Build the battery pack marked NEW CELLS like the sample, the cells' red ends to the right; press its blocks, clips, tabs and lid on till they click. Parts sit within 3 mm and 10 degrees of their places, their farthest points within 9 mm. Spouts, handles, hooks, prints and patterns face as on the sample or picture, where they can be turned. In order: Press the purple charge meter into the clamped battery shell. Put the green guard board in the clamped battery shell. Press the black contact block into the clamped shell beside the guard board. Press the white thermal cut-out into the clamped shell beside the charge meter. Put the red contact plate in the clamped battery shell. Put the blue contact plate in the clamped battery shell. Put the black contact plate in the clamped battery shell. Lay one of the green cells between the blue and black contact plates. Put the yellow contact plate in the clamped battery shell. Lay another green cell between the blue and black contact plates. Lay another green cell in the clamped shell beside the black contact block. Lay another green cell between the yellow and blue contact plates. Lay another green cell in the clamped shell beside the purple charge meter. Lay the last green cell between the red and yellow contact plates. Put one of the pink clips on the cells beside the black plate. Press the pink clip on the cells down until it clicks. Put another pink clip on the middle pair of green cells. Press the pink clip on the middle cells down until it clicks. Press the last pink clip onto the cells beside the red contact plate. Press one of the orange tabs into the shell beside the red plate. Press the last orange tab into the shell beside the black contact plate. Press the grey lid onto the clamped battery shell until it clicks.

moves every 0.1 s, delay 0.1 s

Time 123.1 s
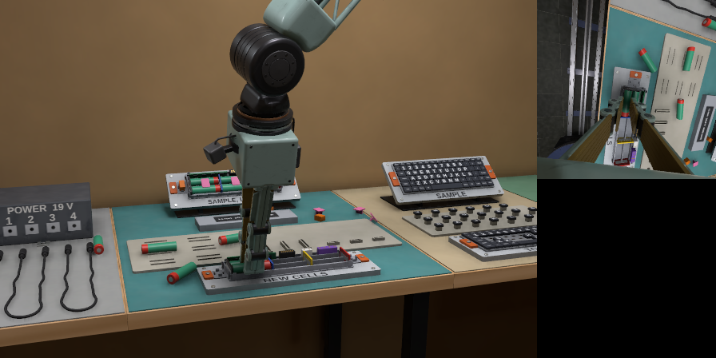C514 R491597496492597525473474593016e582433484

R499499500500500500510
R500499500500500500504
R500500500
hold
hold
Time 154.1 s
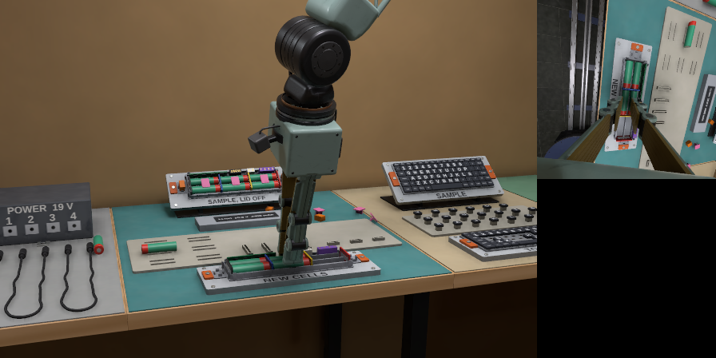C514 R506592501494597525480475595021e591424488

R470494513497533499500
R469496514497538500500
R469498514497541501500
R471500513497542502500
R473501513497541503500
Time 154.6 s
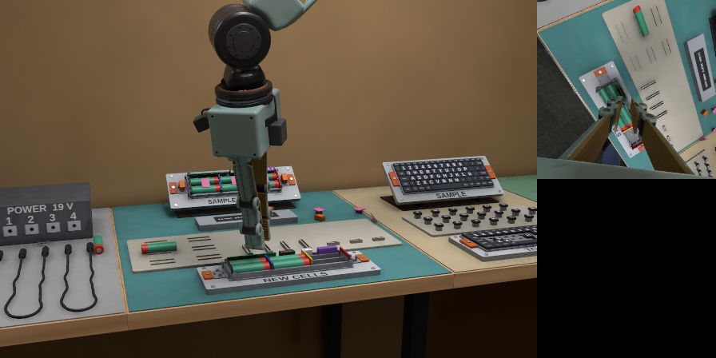C514 R489590509511598516551481584021e577437495

R474501513498541503500
R475501512498542503500
R476501512498542504500
R477501512498541505500
R477500511499541505500
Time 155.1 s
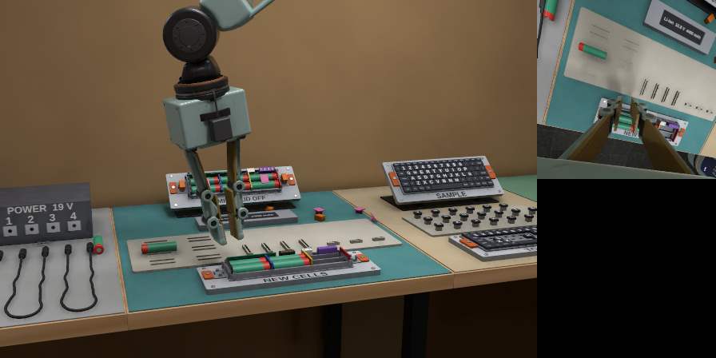C514 R477590515513599504594486532021e568448505

R477501511500541504500
R477500511500541505500
R476500511501541505500
R476500512501541505500
R475501511502541504500
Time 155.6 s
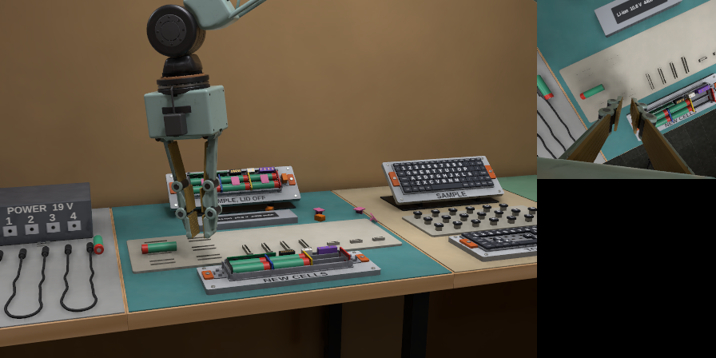C514 R464590520507600497590492457021e564454511

R475501511502541504500
R473502511503539504500
R472501513503537504500
R474503511503532503500
R478505510502525502500
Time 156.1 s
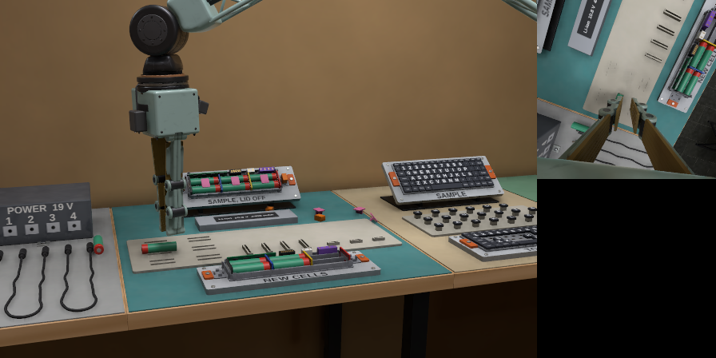C514 R451590526502600499541498409021e558463514

R485507506502515502500
R492508504501507502500
R497505501
hold
hold
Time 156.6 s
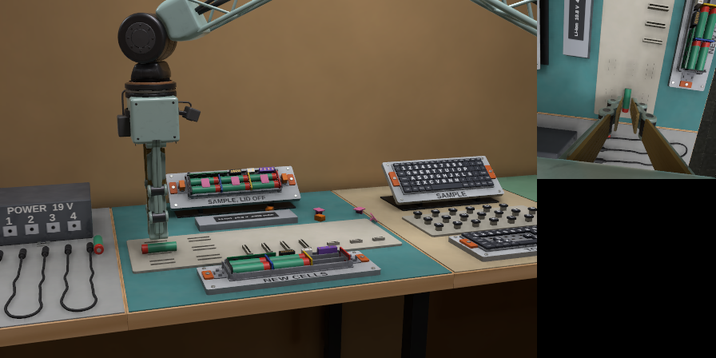C514 R446593528500600500527500404021e556468515

hold
hold
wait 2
R500506500500500500506
R500512500
R500515500
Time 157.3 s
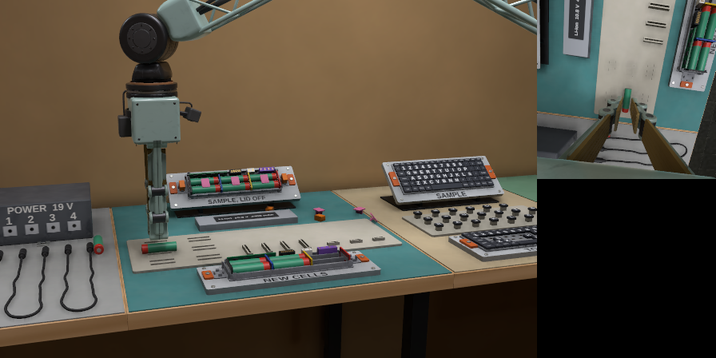C514 R446595528500600500528500404025e556468515

R500512500501501500500
R500507500
R500502499500500500500
R500499500
hold
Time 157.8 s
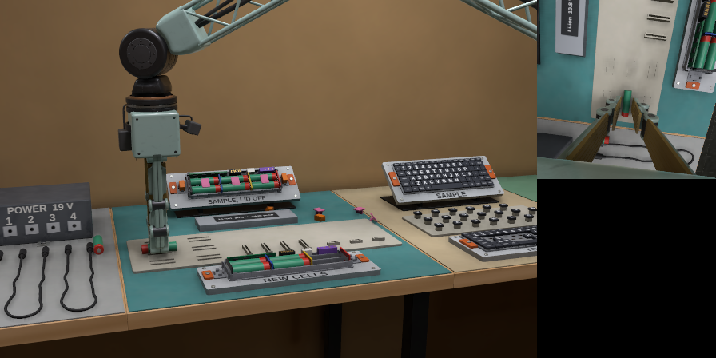C514 R446599528500600500527500404027e555470514

R500500500500500500483
hold
hold
hold
hold
hold
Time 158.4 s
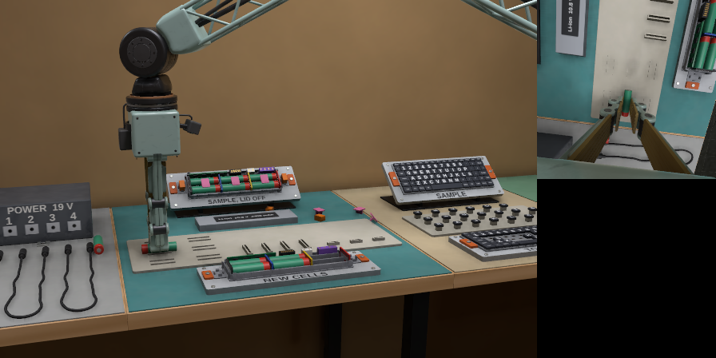C514 R446599528500600500527500404016e555470515

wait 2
R500493500500499500500
R502486500500496500500
R510479498498487499500
R520477496497476499500
R529481495496468498500
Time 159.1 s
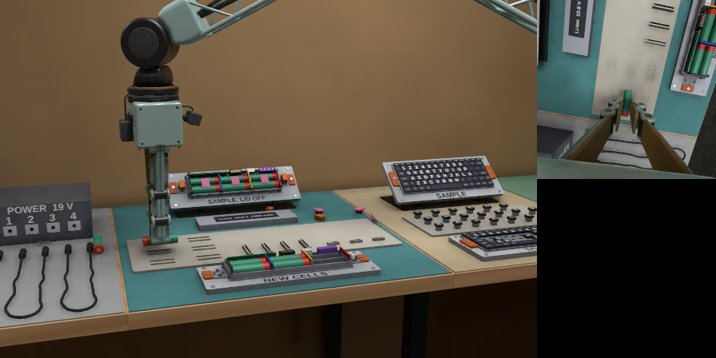C514 R449593527500600499540499408016e559463515

R534486493496463496500
R534495493497461495500
R534497492497460494500
R533499492498459493500
R531500492498459493500
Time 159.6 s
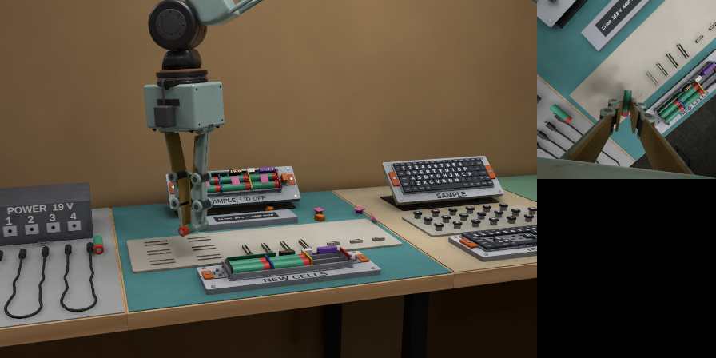C514 R467588524507600496589492456016e566451514

R530501492499458493500
R530501492500458493500
R530501491502458494500
R530500491503458494500
R530500491503458494500
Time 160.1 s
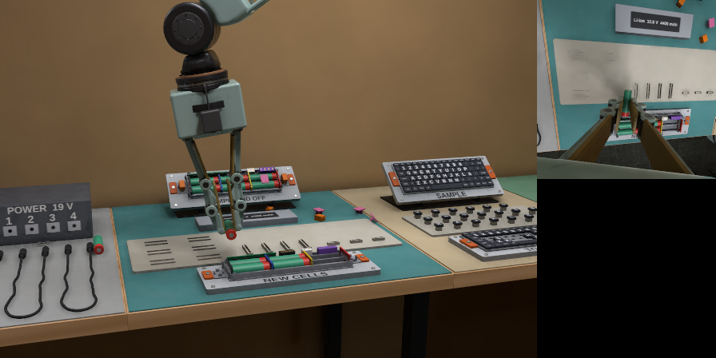C514 R483588520516599506594483531016e571444506

R530500491503458494500
R531500491504459495500
R533500490505459496500
R535500490505459497500
R536500490505460497500
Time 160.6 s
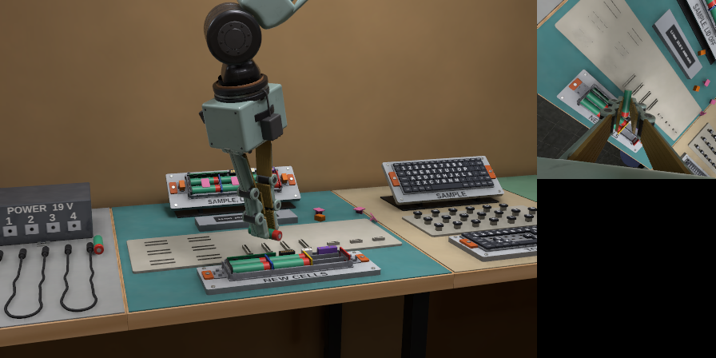C514 R499588515512596524544473586016e583431495

R538500490505461498500
R539501491505464498500
R536502492503470499500
R530504493502477499500
R520506495501486498500
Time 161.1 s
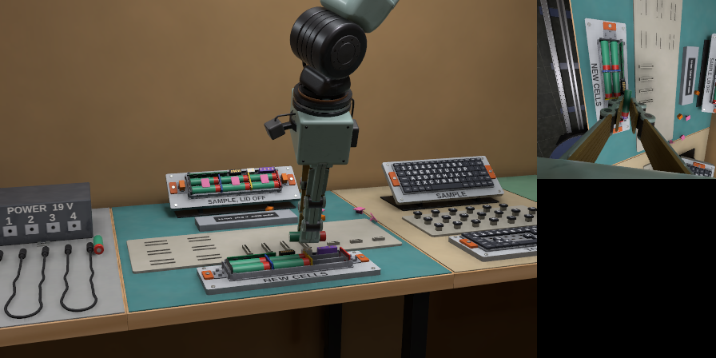C514 R519589511492594534483465592016e600417488

R510507497500494498500
R503505500500499498500
R501502501500500499500
hold
R499500500
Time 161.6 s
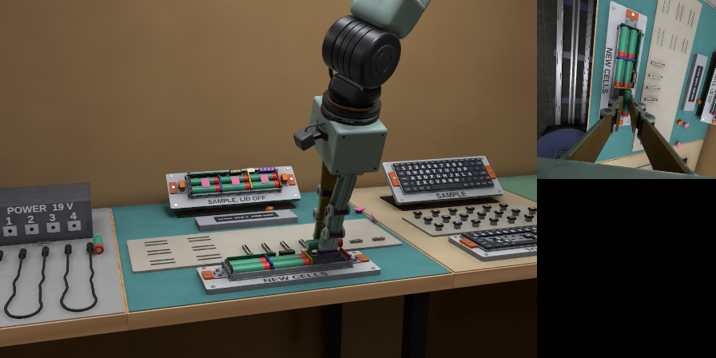C514 R523592510490593534474464590016e600417488

hold
hold
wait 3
R501501501
R501503501
R501506501
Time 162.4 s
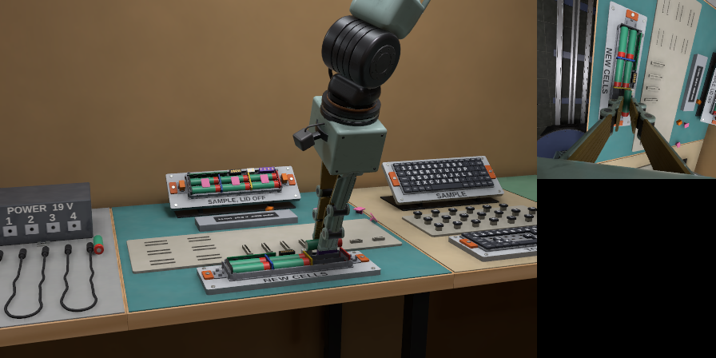C514 R523592510490593534474464590016e600417488

R500508500
R500509500
R500509500
R501506500
hold
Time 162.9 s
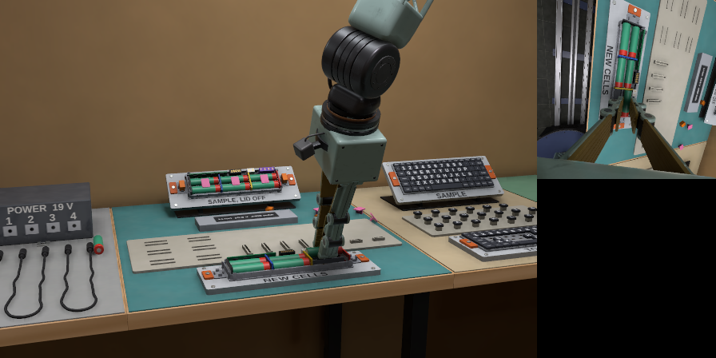C514 R523596510490593534474464590016e597419487

hold
hold
R499500500500500500510
R499500500500500500504
hold
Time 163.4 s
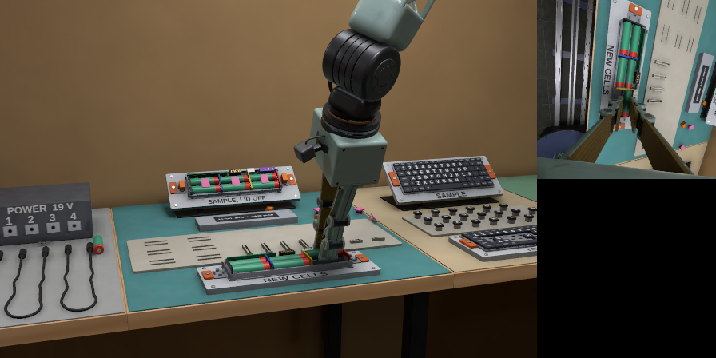C514 R523596510490593534474464590021e597419487

hold
hold
hold
R500493500
R497487501499501500500
R483484505497505500500
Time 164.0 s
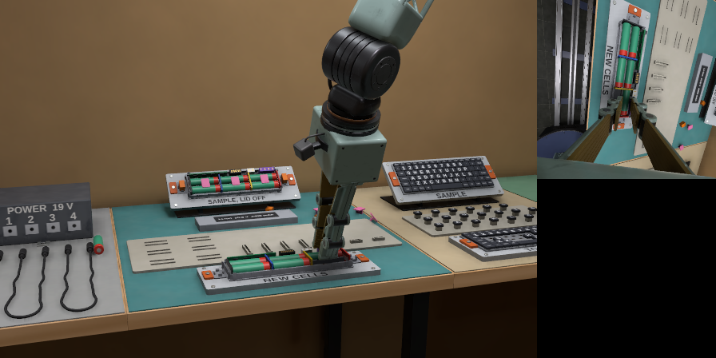C514 R523593510490593534474465590021e599418488

R466487509495510499500
R452491512493515498500
R446495514491519499500
R444499515490522500500
R445500516489523501500
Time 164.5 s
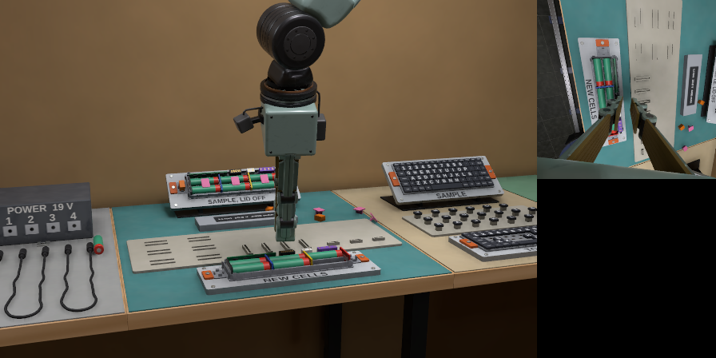C514 R496589517503598520505480598021e586428497

R446501516489524503500
R447501516489524505500
R448501515488525507500
R449501516488526508500
R450501516489526509500
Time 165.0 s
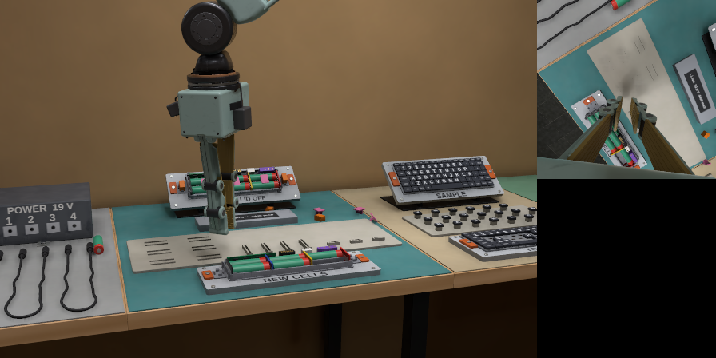C514 R472588524502600501546498589021e571445512

R450502514490526509500
R450501514490526510500
R449502514491525512500
R449501514493524513500
R449501513494524512500
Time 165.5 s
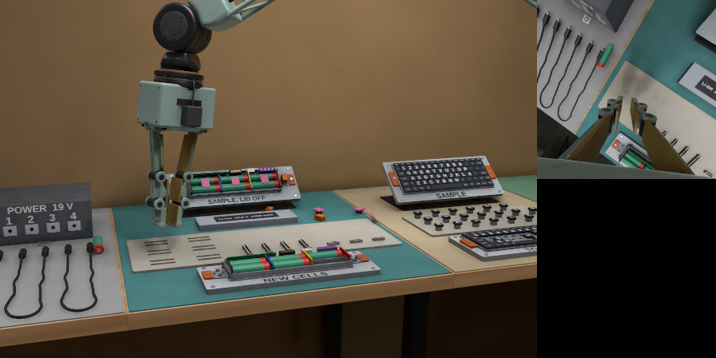C514 R445589531485598487579520558021e564457522

R449503513495522512500
R450505513496520512500
R457509510497516510500
R467512508498511508500
R480513504500507506500
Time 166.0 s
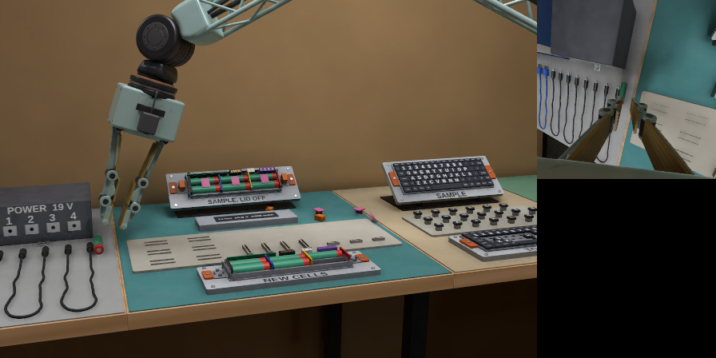C514 R422592537468594488589534529021e557469525

R491512501
hold
R500503500500501502500
hold
hold
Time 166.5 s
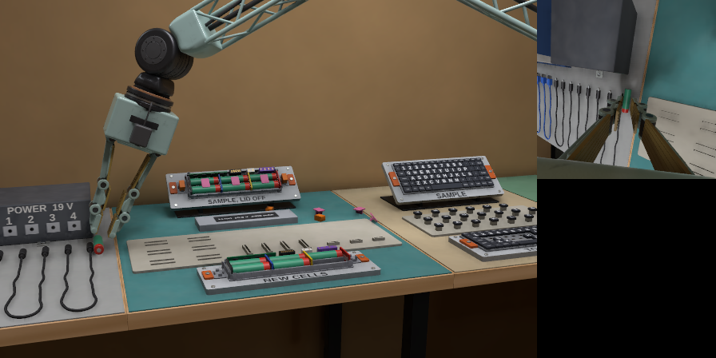C514 R420595537464593489589537526021e557470525

hold
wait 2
R497506499500500500503
R495511498
R494515498
R496512498
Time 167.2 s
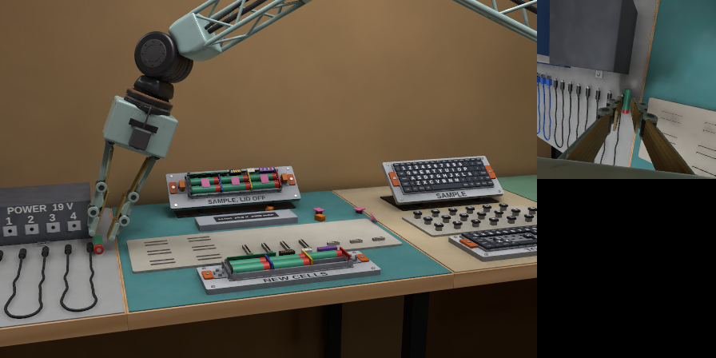C514 R419598537464593489589537526024e555473525

R497507499
hold
hold
hold
R500500500500500500486
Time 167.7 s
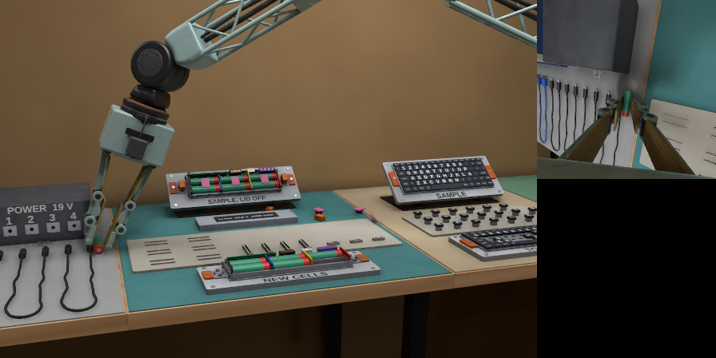C514 R418601536464593489589537526024e554474525

hold
hold
hold
hold
hold
R501493500500499500500
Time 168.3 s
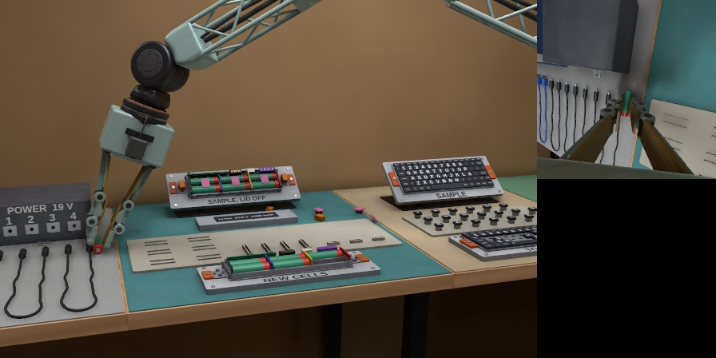C514 R418601536464593489589537526016e554474525

R503485500500498500500
R513474497501494498500
R525471493502489495500
R539476489503485493500
R549486486503481491500
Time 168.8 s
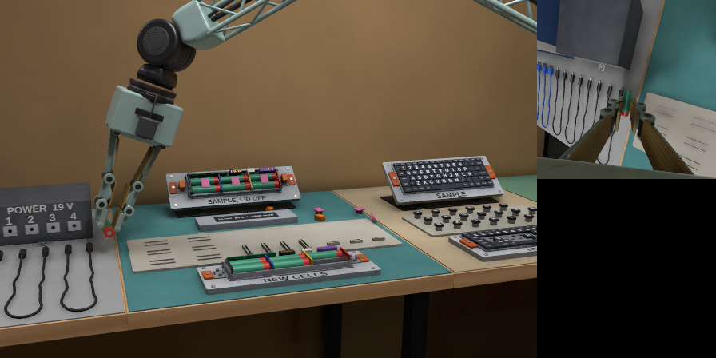C514 R427589534469594488585533540016e560463524

R554495485504479490500
R554498485505477489500
R553500484506476489500
R553501484507475489500
R553500483508474490500
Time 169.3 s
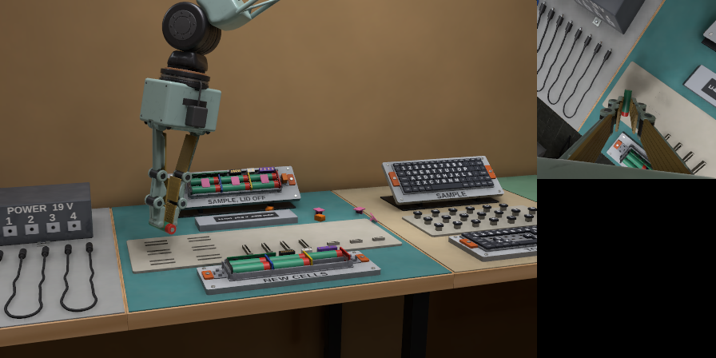C514 R458588525489599490561515578016e569449518

R553500483509474490500
R553500483510474491500
R553500483511474493500
R554500482511474494500
R555500482511475495500
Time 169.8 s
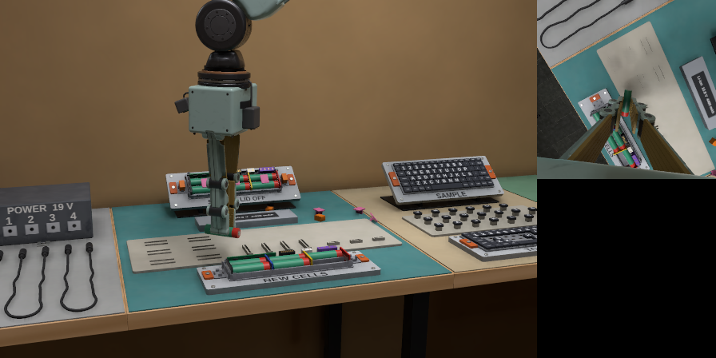C514 R486588517499600506519495598016e580434506

R556500483511476496500
R557500483510477497500
R556500482509479498500
R555502483508482498500
R549503486507486498500
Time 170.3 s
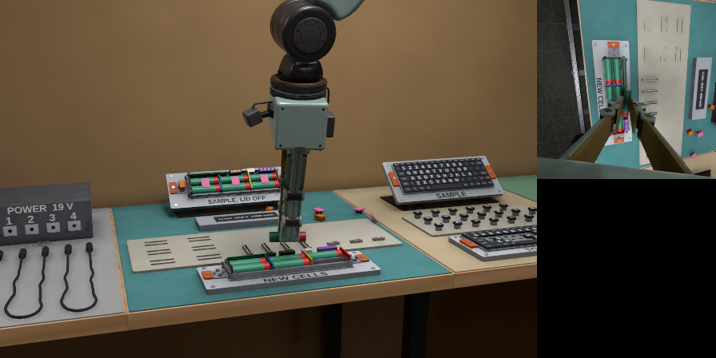C514 R513588509494598521484479596016e597419494

R539505489505489498500
R525507493502494498500
R513508496501498498500
R504506499
hold
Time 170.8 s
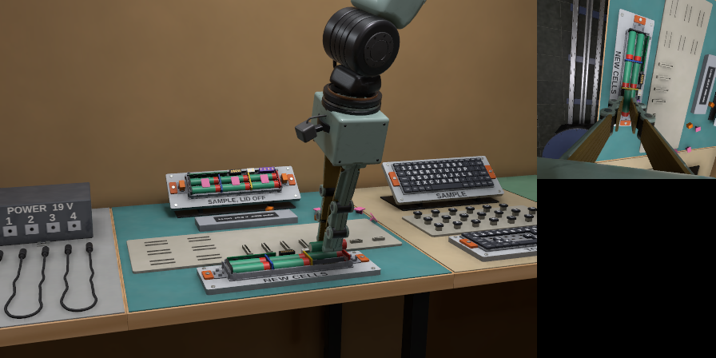C514 R525591505493597525473474593016e602415490

R500500500
hold
hold
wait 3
R500501500
R500503500
